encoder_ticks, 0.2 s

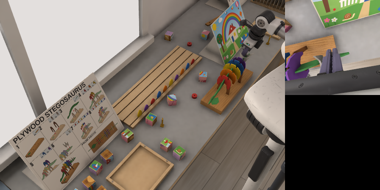R joints 101 93 -78 110 98 -88 -6, 604 -325 123, 20 5 -98, 26 -97 0, 3. Torso joints 527. Base. Camera -103 800 1232, 53 -38 -75, -59 -81 -1
3200,3104,1162,3294,3161,1043,1983,3,527,0,0,2048

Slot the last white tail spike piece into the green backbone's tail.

3200,3102,1160,3296,3159,1045,1984,0,527,0,0,2048
